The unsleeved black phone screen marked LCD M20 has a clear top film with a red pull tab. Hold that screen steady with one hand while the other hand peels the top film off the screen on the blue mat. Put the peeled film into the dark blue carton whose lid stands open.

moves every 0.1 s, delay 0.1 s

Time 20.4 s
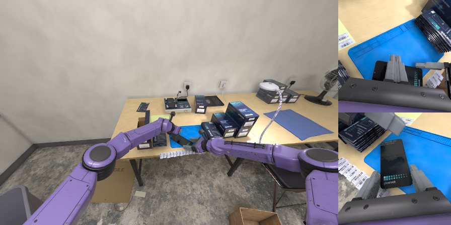C537 R528657374437556553564499577071e609579292 L518644393552570549576487437000e442585300

L502485498503500504500
L503484497503500504500
L504484496503500503500
L504482496503500503500
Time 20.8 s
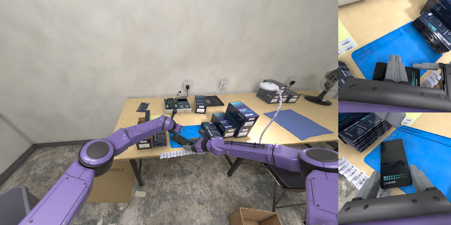C537 R528657374437556553564499577071e609579292 L519638392549571551577493436000e441578301

L505481496503500504500
L504479496503500504500
L504478496503500504500
L503478497
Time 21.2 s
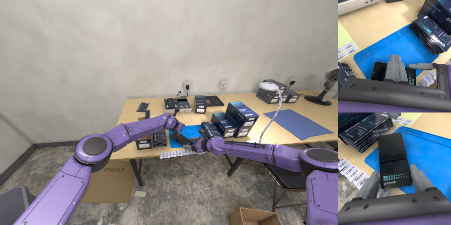C537 R528656374436555554564500577072e609579292 L520633391546571553577498436000e441573301

R500505500 L503477499
L503475499
L502470499
L501467499
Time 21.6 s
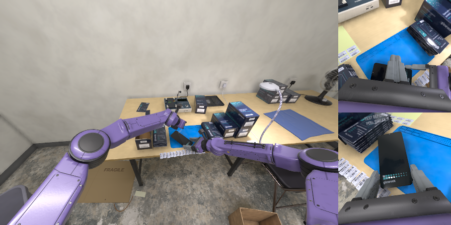C537 R528657374437556553564500577071e609579292 L521625390545571554577500436000e441568300

L501468498
L500468500
L500472500
L500481500
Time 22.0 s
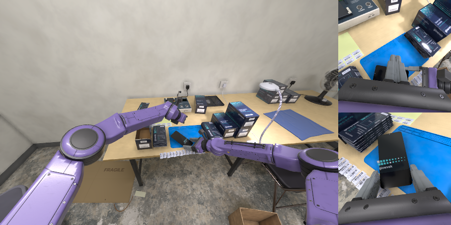C537 R528657374437556553564500577071e609579292 L522615389545571554577500436000e440562299

hold
hold
hold
hold
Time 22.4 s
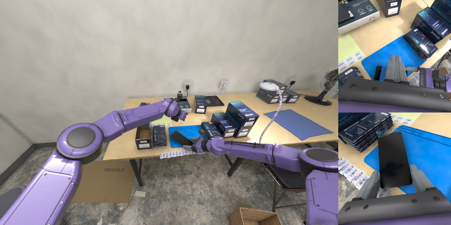C537 R528657374437556553564500577071e609579292 L522611389545571554577500436000e440560299

R500499500 L497486501500497500500
R500497500500501500500 L493472502500493500500e502478494
R501496502500507500500 L488459503500490500500
R501495504500513500500 L484455502500489500500
